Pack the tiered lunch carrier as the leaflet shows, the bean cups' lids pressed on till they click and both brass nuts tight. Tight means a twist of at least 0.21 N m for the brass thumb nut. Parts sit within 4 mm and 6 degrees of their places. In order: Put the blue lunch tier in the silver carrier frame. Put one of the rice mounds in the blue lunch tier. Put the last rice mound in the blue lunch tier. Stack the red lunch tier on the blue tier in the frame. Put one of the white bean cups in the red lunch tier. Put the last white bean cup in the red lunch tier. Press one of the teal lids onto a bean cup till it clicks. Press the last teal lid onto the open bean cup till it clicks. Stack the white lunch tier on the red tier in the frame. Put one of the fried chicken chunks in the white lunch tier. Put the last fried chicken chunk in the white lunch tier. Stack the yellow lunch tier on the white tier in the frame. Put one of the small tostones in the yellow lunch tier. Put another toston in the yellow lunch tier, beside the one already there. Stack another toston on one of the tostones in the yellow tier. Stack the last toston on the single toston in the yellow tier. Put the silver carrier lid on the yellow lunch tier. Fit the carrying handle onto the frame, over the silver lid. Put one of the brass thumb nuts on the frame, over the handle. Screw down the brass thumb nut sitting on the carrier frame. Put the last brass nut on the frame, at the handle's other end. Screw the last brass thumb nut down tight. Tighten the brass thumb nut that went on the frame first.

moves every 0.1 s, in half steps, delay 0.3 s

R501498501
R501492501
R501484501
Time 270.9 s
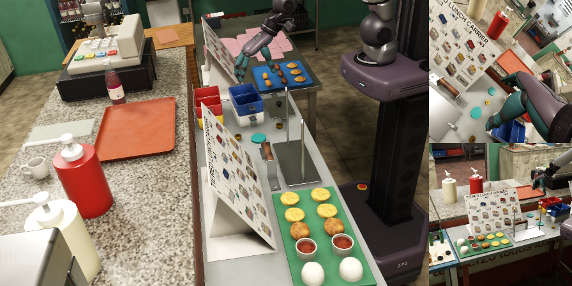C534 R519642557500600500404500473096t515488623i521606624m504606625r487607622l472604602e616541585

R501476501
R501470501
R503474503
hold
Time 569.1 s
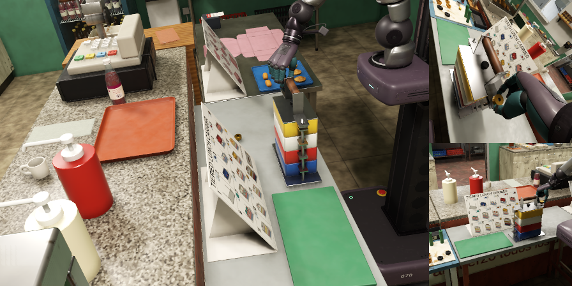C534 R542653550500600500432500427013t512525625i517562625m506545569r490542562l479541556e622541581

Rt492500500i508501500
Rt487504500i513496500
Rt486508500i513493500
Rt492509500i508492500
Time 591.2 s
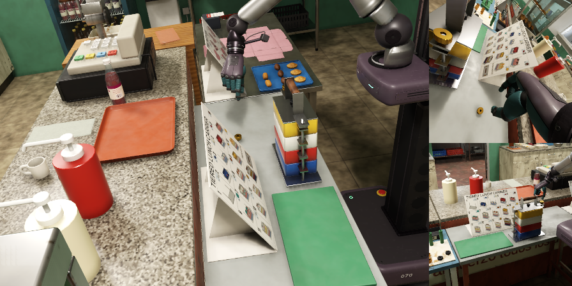C534 R503667568500600500476500403024t515520625i515574626m506544574r490540566l478539559e578565598

R493614504
R497594503500498500500e461566505
R500574503
R501550501
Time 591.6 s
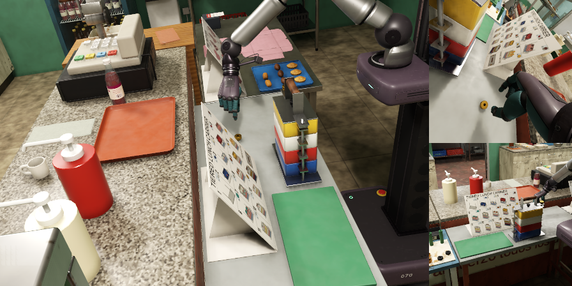C534 R498688570500600500482500402024t515520625i515574626m506544574r490540566l478539559e567580602

hold
hold
hold
hold
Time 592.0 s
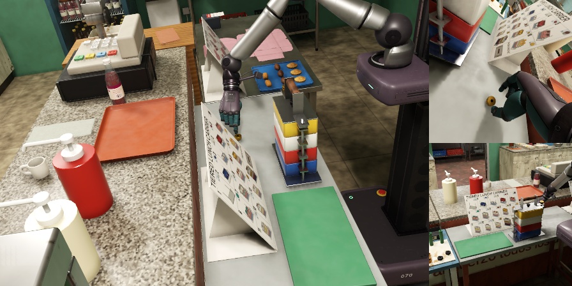C534 R497701570501600500483500401024t515520625i515574626m506544574r490540566l478539559e562589603

R503508500501500501500
R504518499
R504530499
R503534500
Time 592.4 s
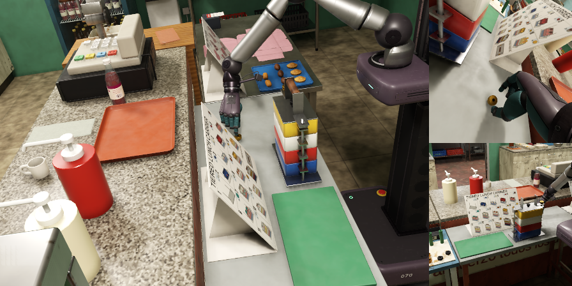C534 R497703570500600500483500401024t515520625i515574626m506544574r490540566l478539559e561590603

R503532500
R503528500t500507500i500494500
R503518500
Rt500506500i500494500
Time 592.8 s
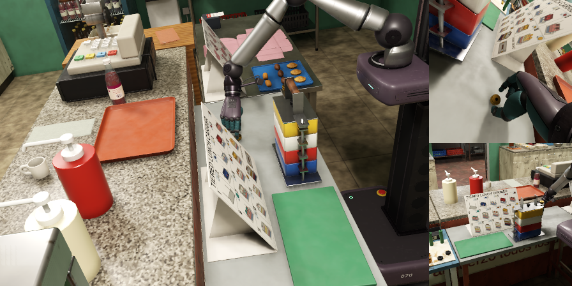C534 R498708570500600500483500401024t515520625i515574626m506544574r490540566l478539559e560592603

R504504502t500505500i500494500
Rt500505500i500494500
Rt500505500i500498500
R501500501t500503499i500495499
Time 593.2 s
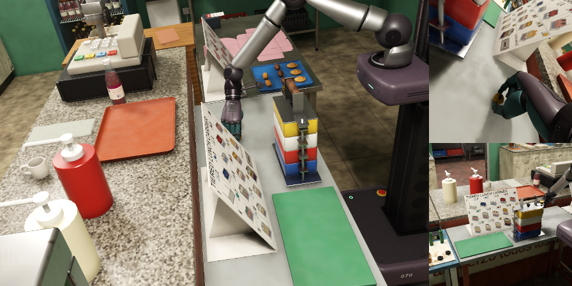C534 R498711570500600500483500401015t515526625i515568626m506544574r490540566l478539559e559595604

Rt500507497i501490497m500500498r500500498l501500498
R500500500t501511496i502486496m500500497r500500497
Rm500500497r500500497l501501497
Rt501512497m500500497r500500497
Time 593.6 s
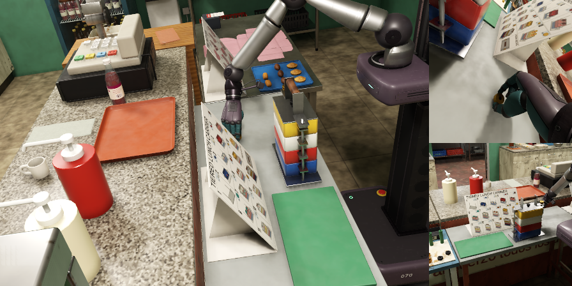C534 R498711570500600500483500401012t515528625i515567626m506544574r490540566l478539559e559595604

Rm500500497r500500497l500500498
Rm500500497r500500497l500500498
R503490500
R503476500m500500497r500501497l500501498
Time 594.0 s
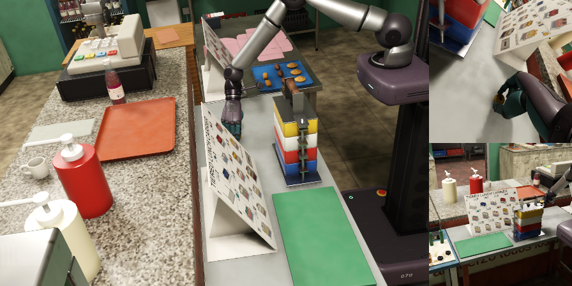C534 R498711570500600500483500401010t515529624i515564625m506544570r490540562l479540556e559595604

R503450500
R501418499m500500497r500501498l500501498
R504390496
R506370492m500500497r500501498l500501498
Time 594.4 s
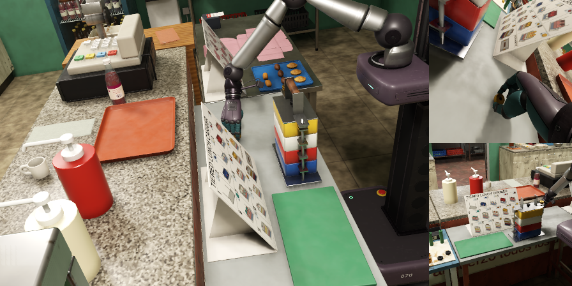C534 R498709570500600500483500401010t515529624i515564625m507544567r490541559l478541554e559594604

R511360488e548410473
R514354482e554410467
R518354475
R524356467
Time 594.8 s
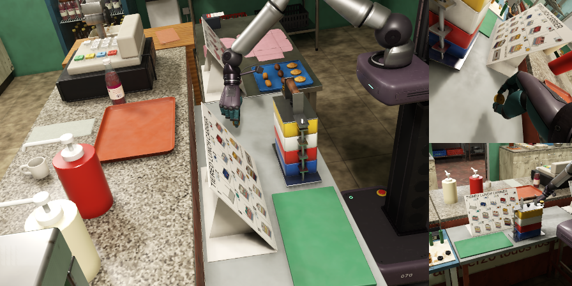C534 R498692569499600500483500401010t515529624i515565625m507544564r490542557l478542551e564584603

R529360460
R535364452
R543370443500502500500
R549378435
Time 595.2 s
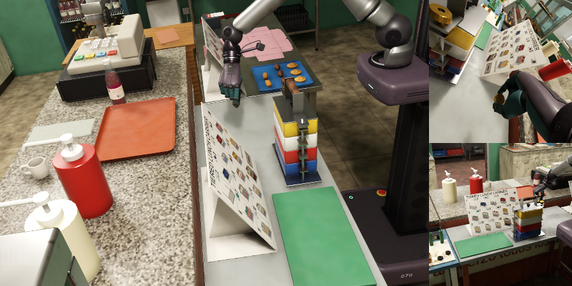C534 R501669565499600500483500402010t515529624i515564625m507544563r490542556l478542551e574569598

R555386424
R561396415
R567408407
R572420400
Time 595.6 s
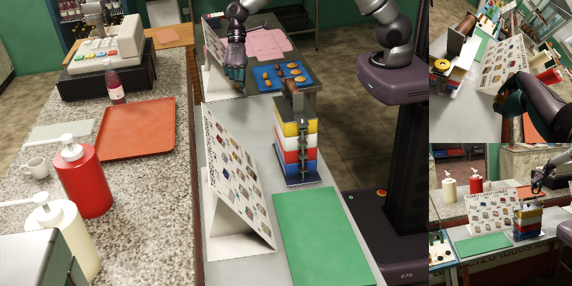C534 R507648556499600500482500402010t515529624i515564625m507544563r490542556l478542551e585557592

R576432394
R580444388
R581456387
R584466384
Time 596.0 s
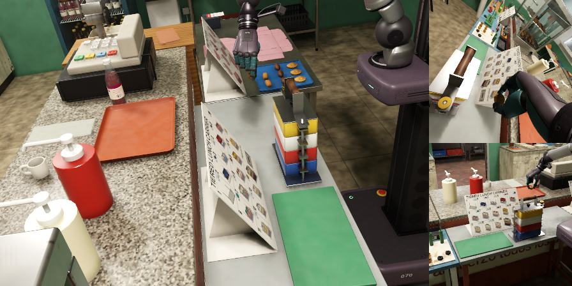C534 R518634541499600501482500402010t515529624i515564625m507544563r490542556l478542551e598549585

R585476383499502499500
R585484383
R583504385
R579530394
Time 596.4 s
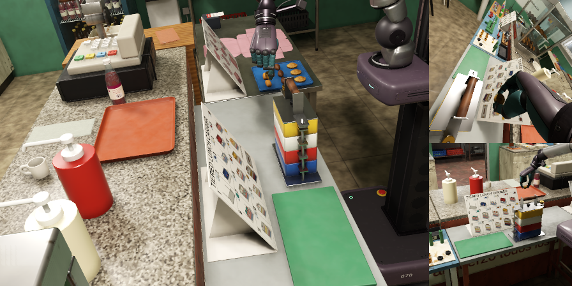C534 R530627522499600501482500402010t515529624i515564625m507544563r490542556l478542551e608544580

R565562414
R544590444
R524596473
R510582491
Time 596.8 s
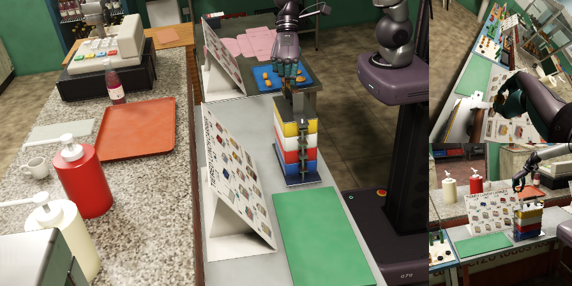C534 R543629504500600500481500402010t515529624i515564625m507544563r490542556l478542551e613543576

R506554500
R504528502
hold
hold
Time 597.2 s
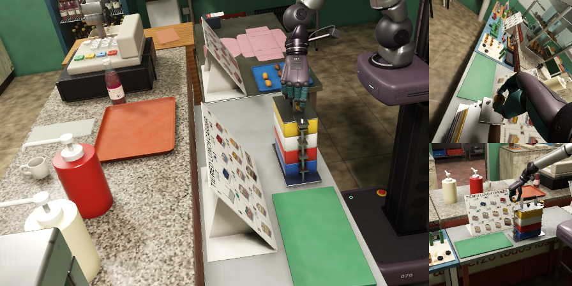C534 R547643498500600500481500402010t515529624i515564625m507544563r490542556l478542551e607545574

hold
hold
hold
hold
R503498506
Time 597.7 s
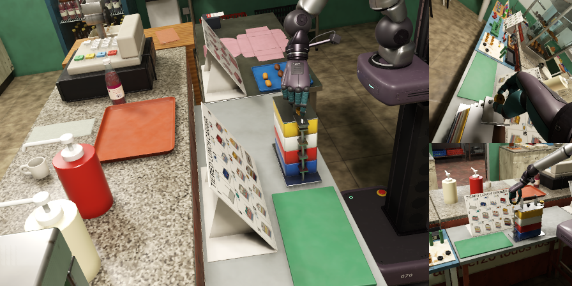C534 R547646498500600500481500402010t515529624i515564625m507544563r490542556l478542551e605545574

hold
hold
Rt502511497m500501500r499501500
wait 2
R504500502
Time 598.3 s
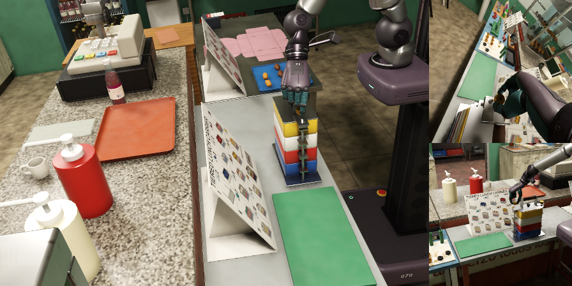C534 R547646498500600500481500402010t515529624i515564625m507544563r490542556l478542551e605545574

R507504502
R508508503
R510510505
R510510505
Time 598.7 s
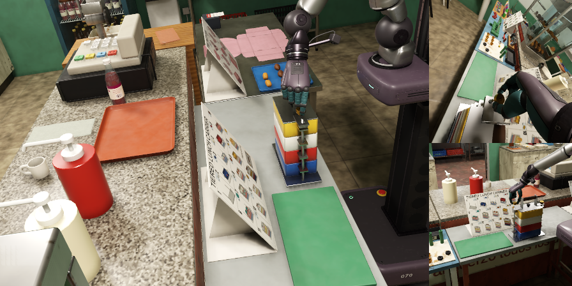C534 R547646498500600500481500402010t516529624i515565625m507545563r490543556l478542551e605545574

R507510505
R505510503
R503512503
R503512503
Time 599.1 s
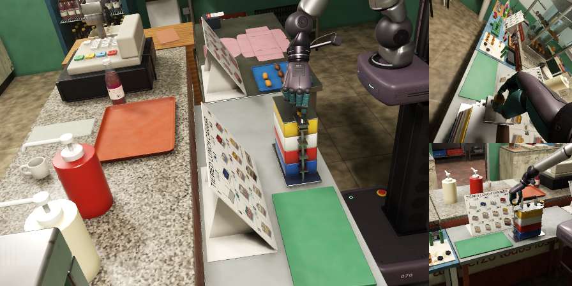C534 R548647499500600500481500402010t516529624i515565625m507545563r490543556l478542551e605545574

R503512503
R503510503
R503512503
R503514503
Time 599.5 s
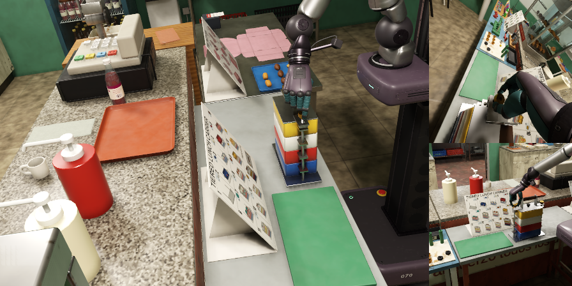C534 R549649499500600500481500402010t516529624i515564625m507545563r490543556l478542551e604546574

R503512503
R503510503
Rt500509498
R501502504
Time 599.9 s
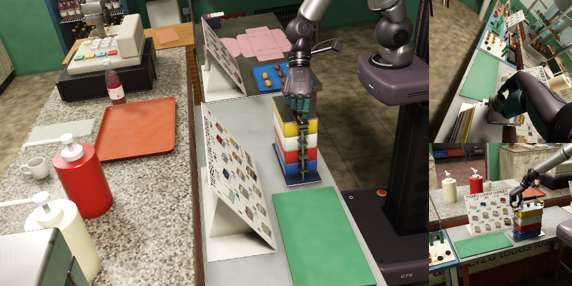C534 R549652499500600500481500402009t516530624i515564625m507545563r490543556l478542551e602547574

R503498503
R501498504
hold
hold
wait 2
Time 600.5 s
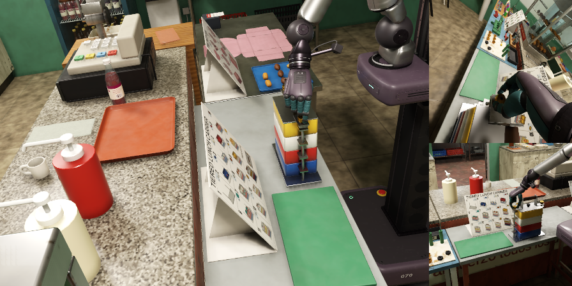C534 R549653498500600500481500402008t516531624i515565625m507545563r490543556l478542551e602547574

R501498504t500505499i501492498
R500496503t500501500i500498500
R498496504t500498500i500501500
R496496501t500496500i500503500
R493498501t500494500i500505500m500500501r500500501l500500501
R494498500t499494500i500505499m500499505r500500503l501498503
Ri500503499m500498507r500499503l501497504
Ri500501500m500499507r500498506l500499503
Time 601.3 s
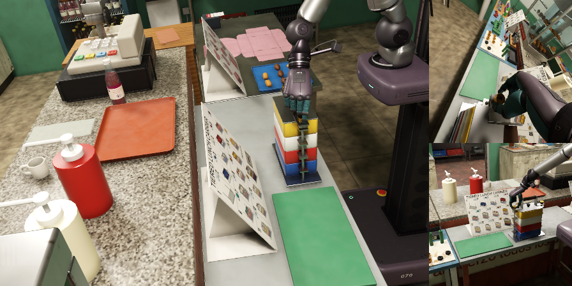C534 R548652499500600500481500402013t516528624i515568626m507545563r490543556l478542551e602547574

R501498501i500499500m500500506r500499504l500500502
Rr500500504l500500502
Ri500499500r500500502
Rm499500501r500500502l500500502
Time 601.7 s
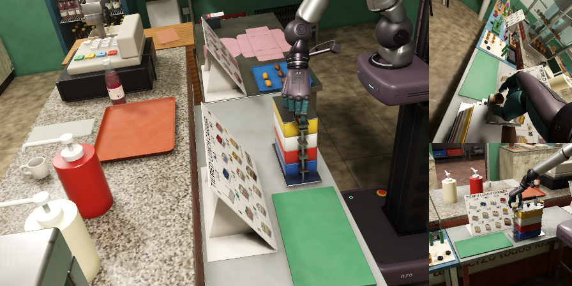C534 R547652498500600500481500402019t516523624i515572625m507543571r490541561l478540555e601547574

Rt500504500i500497500r500499503l501499503
Ri500496500m500500501
Ri500496500
Rt499498500i499496500
Ri499496500
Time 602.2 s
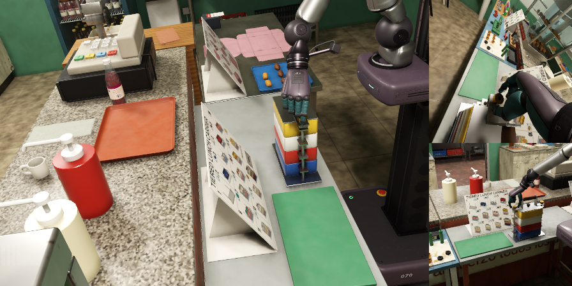C534 R547652498500600500481500402018t516524624i515570625m506543574r490541565l478540558e601547574

Ri500498500
Rt500504499i501497499r500500499
Rt501509499i502493498m500500497r500500497l500501498
Rt501512498i502490497l501500497
Ri501490497m500500497r500500497l501501497
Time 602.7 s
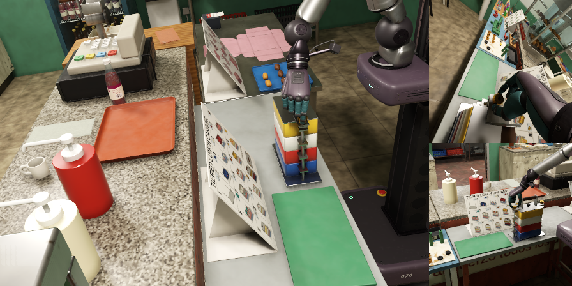C534 R547652498500600500481500402016t515524624i515566626m507543574r490540566l479539559e601547574

R503498503i501489497m500500497r500500497l501501498
Rm500500497r500500497l501500498
Rm500500497r500500497l500500498
Rm500500497r500500497l500500498
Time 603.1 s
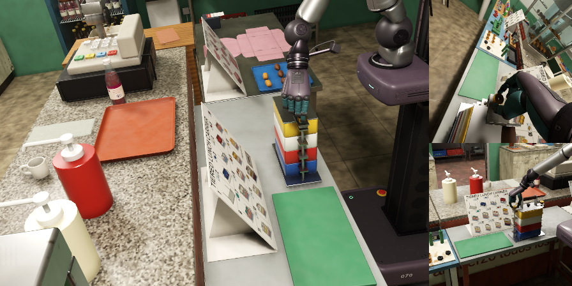C534 R547652498500600500481500402012t515527624i516565625m507543571r490540563l479540556e601547574

hold
Rm500500497r500501497l500501498
hold
hold
Rm500501498r500501499l500501499
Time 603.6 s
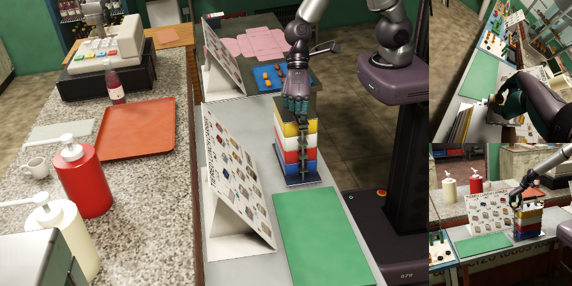C534 R547652498500600500481500402012t515527624i516565625m507543567r490540559l479540554e601547574

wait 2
Rt501506498i501494498m500499502r500499501l500499501
Rt500496500i500504500m500499503r500499502l500499502
Rt498495500i502505500m500499504r500499503l501499503
Rt492497500i507502500m500500503r500500503
Rt487502500i513498500m500500503
